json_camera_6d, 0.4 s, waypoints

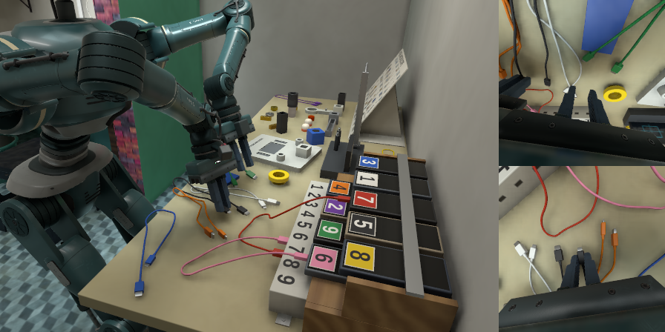R -62 91 858, 24 94 23, -67 33 -66, 11. L -12 -4 962, 31 93 18, 63 -34 69, 24. Base. Camera 503, 1 -89 -45
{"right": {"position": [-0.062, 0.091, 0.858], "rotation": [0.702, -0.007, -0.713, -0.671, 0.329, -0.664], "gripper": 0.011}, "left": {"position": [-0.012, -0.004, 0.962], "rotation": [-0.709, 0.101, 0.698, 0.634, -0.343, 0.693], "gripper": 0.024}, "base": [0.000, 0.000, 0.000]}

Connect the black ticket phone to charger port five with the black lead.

{"right": {"position": [-0.163, 0.111, 0.781], "rotation": [0.459, 0.074, -0.886, -0.875, 0.211, -0.436], "gripper": 0.000}, "left": {"position": [-0.033, 0.071, 0.881], "rotation": [-0.734, 0.178, 0.655, 0.571, -0.362, 0.737], "gripper": 0.024}, "base": [0.000, 0.000, 0.000]}
